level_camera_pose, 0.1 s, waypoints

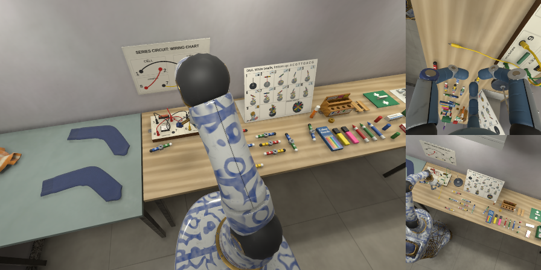R 8 661 524, 23 97 1, 1 -2 100, 20, tips 0 -18 133, 16 9 133, -16 10 133. Base. Head -14 53. Camera 812, 0 80 60, 100 0 0
R502665381523597501501498600020t500500500i500500500m500500500 B500500500 E500500

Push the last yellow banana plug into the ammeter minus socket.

R509677376517594470481533593021t500501500i501501500 E500499
